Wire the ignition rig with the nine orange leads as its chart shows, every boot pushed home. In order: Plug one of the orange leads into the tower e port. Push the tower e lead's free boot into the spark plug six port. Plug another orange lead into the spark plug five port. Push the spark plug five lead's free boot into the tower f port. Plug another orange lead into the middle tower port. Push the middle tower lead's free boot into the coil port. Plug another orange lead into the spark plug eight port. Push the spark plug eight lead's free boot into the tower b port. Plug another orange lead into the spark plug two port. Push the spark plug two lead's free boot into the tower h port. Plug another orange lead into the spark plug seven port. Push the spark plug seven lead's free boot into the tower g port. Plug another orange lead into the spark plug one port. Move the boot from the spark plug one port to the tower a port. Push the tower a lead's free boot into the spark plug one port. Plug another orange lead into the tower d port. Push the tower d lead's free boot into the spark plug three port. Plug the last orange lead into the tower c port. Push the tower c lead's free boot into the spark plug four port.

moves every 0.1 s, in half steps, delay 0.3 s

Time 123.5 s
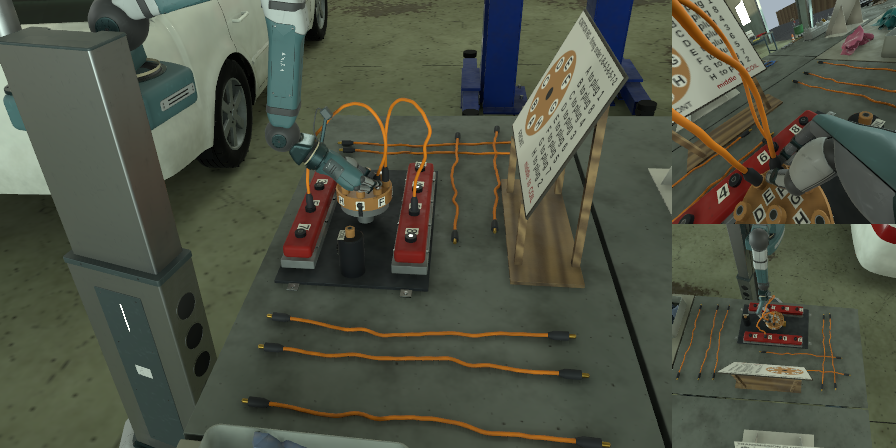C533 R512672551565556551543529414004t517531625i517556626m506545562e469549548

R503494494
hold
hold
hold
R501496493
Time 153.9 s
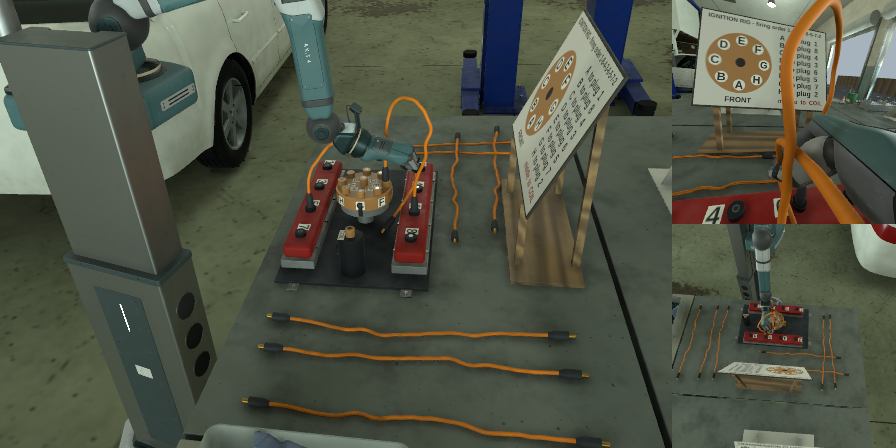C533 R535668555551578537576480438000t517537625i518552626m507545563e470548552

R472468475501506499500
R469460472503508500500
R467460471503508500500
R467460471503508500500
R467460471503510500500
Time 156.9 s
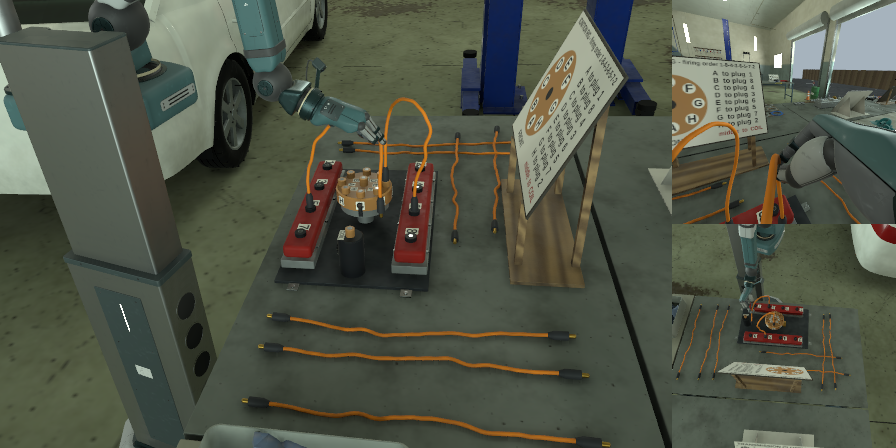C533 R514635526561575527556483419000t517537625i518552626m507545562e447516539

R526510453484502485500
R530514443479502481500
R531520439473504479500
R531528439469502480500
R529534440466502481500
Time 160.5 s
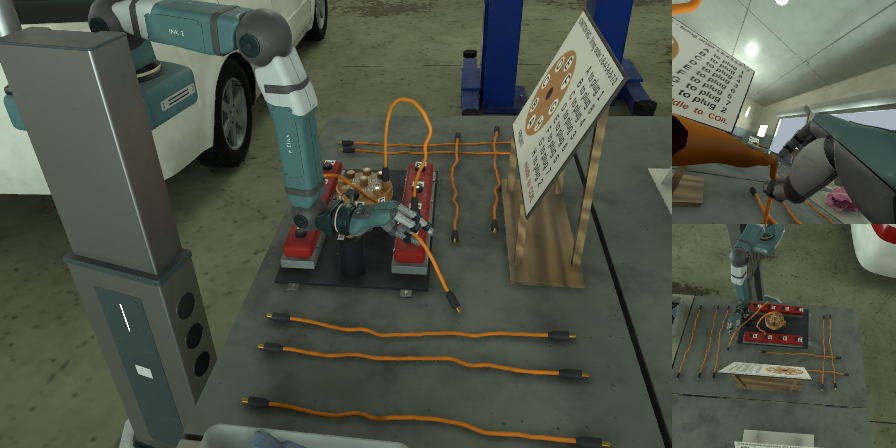C533 R531670492583552482537423447021t515520625i515571626m507543574e465577519

R468470506
R466468507t500500499
R469470507500502500500t500499500
R475476507
R483484504
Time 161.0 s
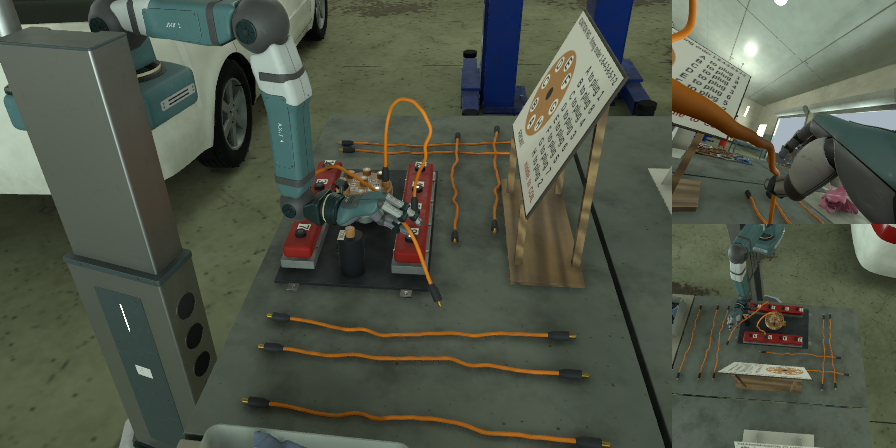C533 R525664494583553481536423447018t515524624i515571626m507543574e464571518

R490490502
hold
hold
hold
hold
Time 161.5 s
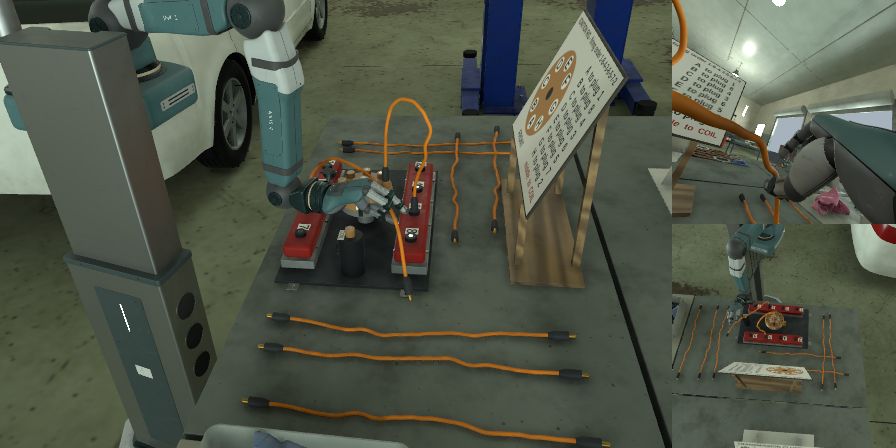C533 R519659495583553480536423447020t515522624i515571626m507543574e463565518

hold
hold
hold
hold
hold
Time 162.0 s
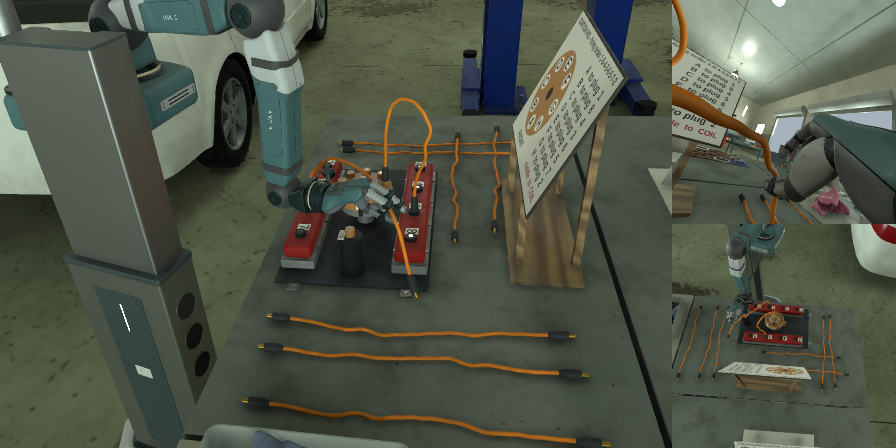C533 R519659495583553480536423447020t515522624i515571626m507543574e463565518

hold
hold
hold
R510502501
R523504502503498503500
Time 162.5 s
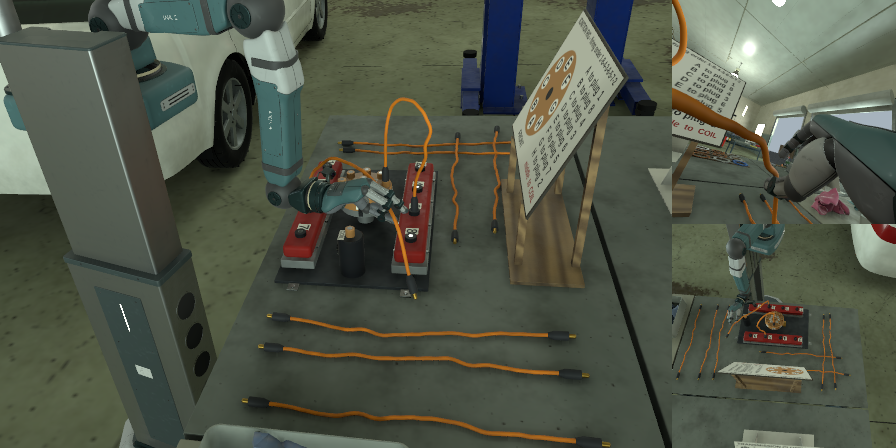C533 R519659495583553480536423447020t515522624i515571626m507543574e463565518

R536506502506496505500
R544510505509496508500
R544520505515496513500
R543526503519496517500
R534528501521498522500
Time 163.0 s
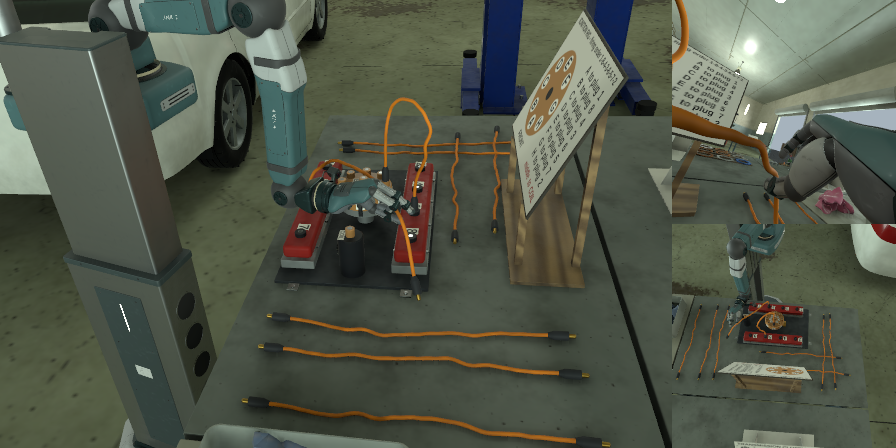C533 R524660495582554482538425446020t515522624i515571626m507543574e464565519

R524528500523500526500
R517524499524502527500t500501500
R511522499526502528500
R508518497526504528500
R505516497524504527500
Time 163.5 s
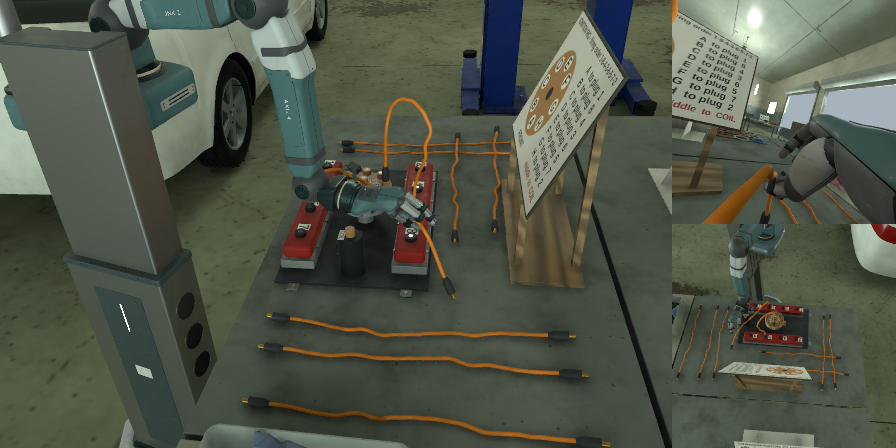C533 R533668496571570496551445434020t515522624i515571626m507543574e465560522

R504512496524506527500
R504510496523506529500
R501510496523506529500
R501508496523508529500
R500508494521508527500
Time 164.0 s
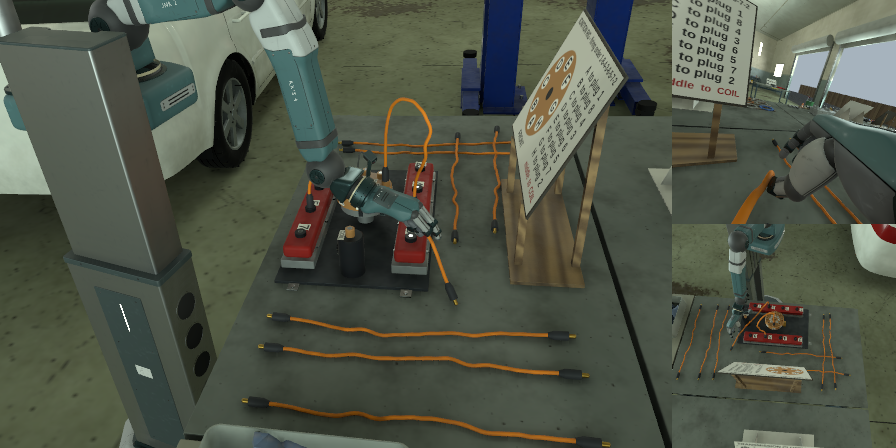C533 R535673496552584511558474423019t515523624i515571626m507543574e463553523

R500504494520508526500
R498504496517506520500
R500502497511504515500
R500500497506502508500
hold
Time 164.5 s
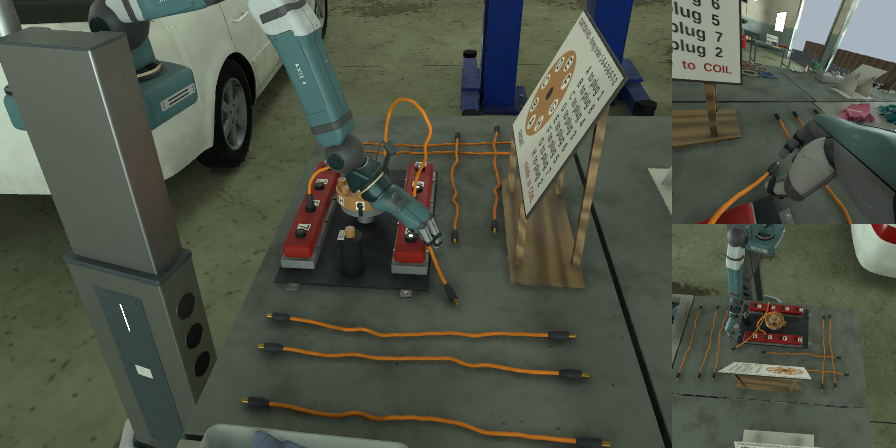C533 R534675496533591526556504417019t515523624i515571626m507543574e462549523

hold
hold
hold
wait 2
R499488501t500503499i500496499
R493474502t501508498i501491498m500500498
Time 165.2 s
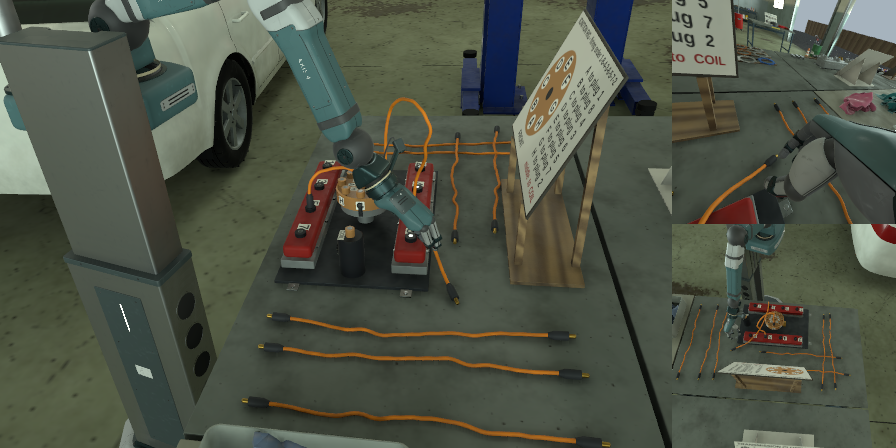C533 R534675496528591529554510416019t515523624i515571626m507543574e462549522

R483458504496496502500t500503499i500496499m500501500
R468450506492490503500t500507499i501493499m500500498
R449446508486484506500t499497501i499504501m500500501
R430444512484480509500
R416438516479476511500
R406434518477472511500
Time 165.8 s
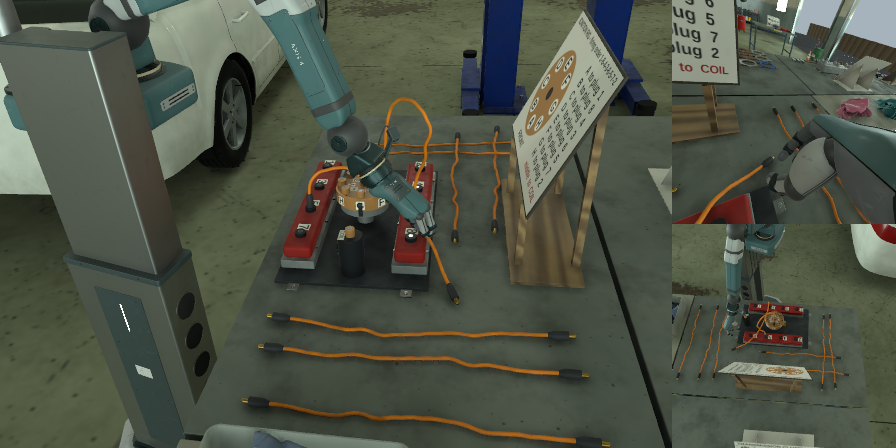C533 R531668496527593527557508418011t516528623i516564624m507544573e459541523

R399432520475470513500
R399434520477472514500
R406438518479474514500
R413442516479476514500
R424450513482478511500
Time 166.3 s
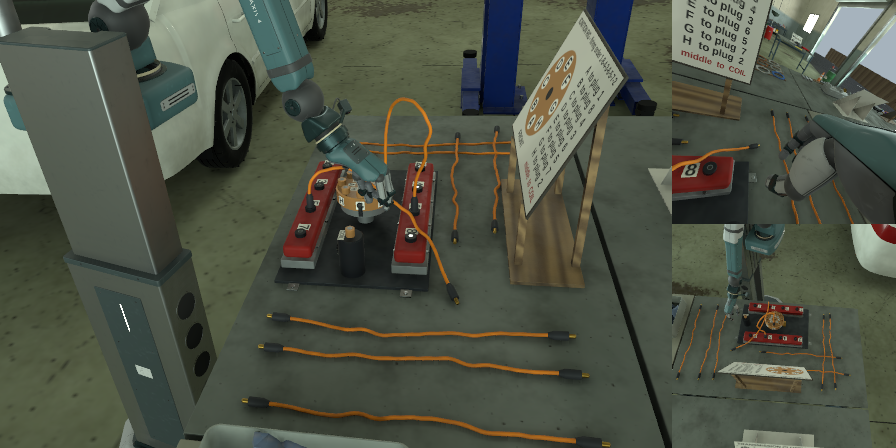C533 R508652500514598513573499432015t515525624i515568625m507543574e446521527

R437458510485482511500
R452468508489488509500
R465476506492490506500
R479488503
hold
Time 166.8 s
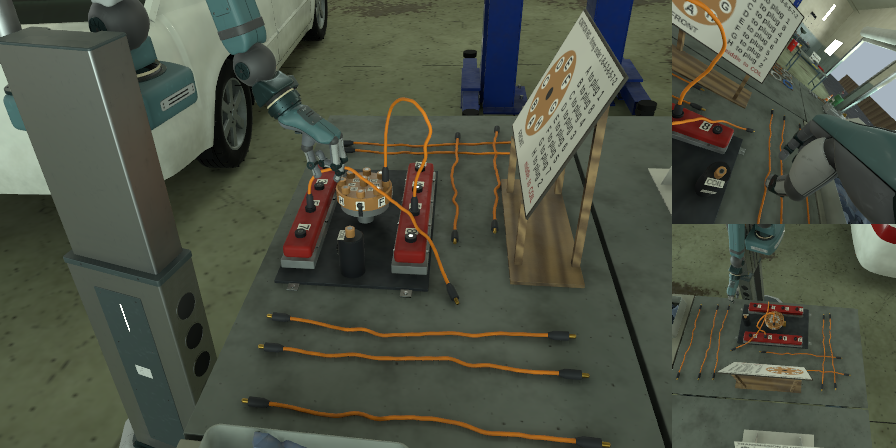C533 R487638503503600497585496448015t515525624i515568625m507543574e430505534

hold
hold
hold
hold
B500500508
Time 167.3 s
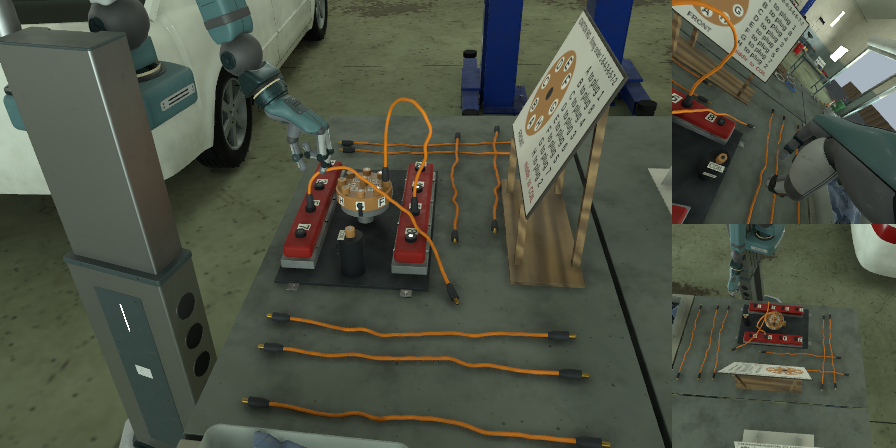C533 R482635504501600494588496452015t515525624i515568625m507543574e425502536

B500500522
R501500501 B500500540
B500500554
B500500565
B500500571
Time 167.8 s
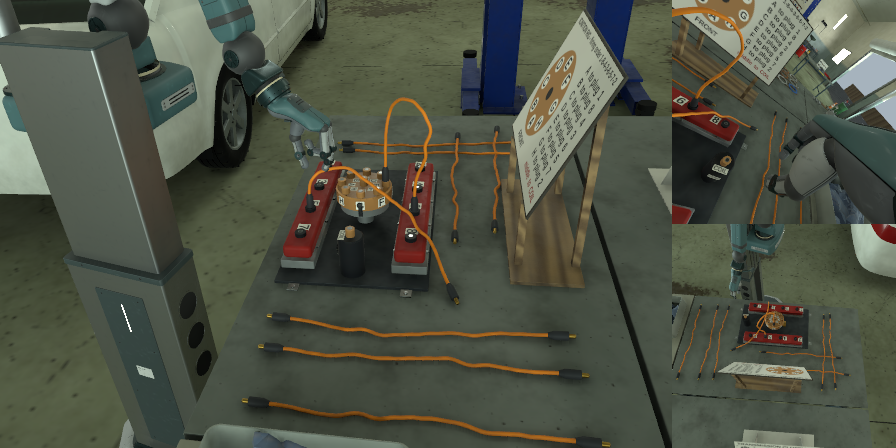C533 R484635509501600494590496457015t515525624i515568625m507543574e426502538

R499500501 B500500574
B500500572
B500500567
R501498501 B500500558
B500500544
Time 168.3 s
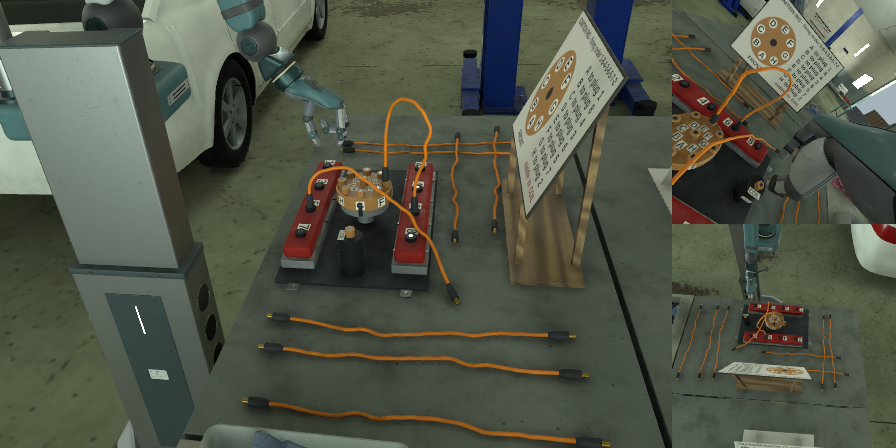C533 R489635533503600494598496478015t515525624i515568625m507543574e426502547

R501500499 B500500529
hold
R500500497 B492500502
B479500498
B464500499
